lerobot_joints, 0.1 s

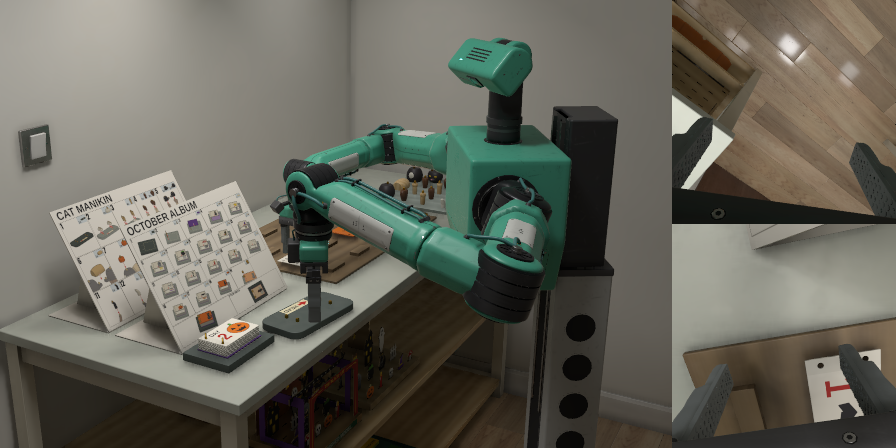R joints 71 66 -77 118 -99 89 -7, 491 -331 72, 1 1 -100, 85 -52 0, 85. L joints 109 77 -92 118 102 -102 42, 457 406 252, 0 0 -100, 0 100 0, 110. Torso joints 582. Base. Camera 454 1839 876, -2 -95 -32, -100 2 0
{"right_j1.pos": 71.1, "right_j2.pos": 66.3, "right_j3.pos": -77.3, "right_j4.pos": 118.5, "right_j5.pos": -98.9, "right_j6.pos": 88.8, "right_j7.pos": -7.1, "right_grip.pos": 77, "left_j1.pos": 108.9, "left_j2.pos": 76.8, "left_j3.pos": -91.8, "left_j4.pos": 118.0, "left_j5.pos": 101.8, "left_j6.pos": -102.5, "left_j7.pos": 42.5, "left_grip.pos": 100, "t1.pos": 581.7, "forward.pos": 0.0, "left.pos": 0.0, "turn_left.pos": 0.0}

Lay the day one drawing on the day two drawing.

{"right_j1.pos": 71.7, "right_j2.pos": 68.8, "right_j3.pos": -78.0, "right_j4.pos": 113.9, "right_j5.pos": -98.2, "right_j6.pos": 87.5, "right_j7.pos": -13.9, "right_grip.pos": 77, "left_j1.pos": 108.7, "left_j2.pos": 76.9, "left_j3.pos": -92.0, "left_j4.pos": 118.1, "left_j5.pos": 101.6, "left_j6.pos": -102.2, "left_j7.pos": 42.4, "left_grip.pos": 100, "t1.pos": 584.2, "forward.pos": 0.1, "left.pos": 0.0, "turn_left.pos": 0.0}
